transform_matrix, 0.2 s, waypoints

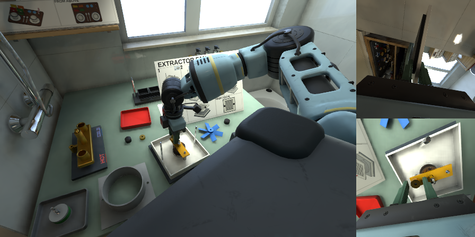R 425 -300 66, 0 0 -100, -96 27 1, 36. L 211 388 23, 87 -50 0, 0 1 100, 16. Base. Head -39 43. Camera 91 -52 557, 57 -46 -69, -63 -78 0
right matrix: -0.271 -0.963 -0.004 0.425 -0.963 0.271 0.004 -0.300 -0.002 0.005 -1.000 0.066; gripper: 0.036
left matrix: 0.496 0.003 0.869 0.211 0.869 0.006 -0.496 0.388 -0.007 1.000 0.000 0.023; gripper: 0.016
base: 0.000 0.000 0.000
head: -0.678 0.757

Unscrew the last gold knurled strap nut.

right matrix: -0.679 -0.735 -0.002 0.425 -0.735 0.679 0.005 -0.300 -0.002 0.005 -1.000 0.066
left matrix: 0.503 0.002 0.865 0.211 0.864 0.007 -0.503 0.387 -0.007 1.000 0.002 0.024; gripper: 0.000
head: -0.667 0.750
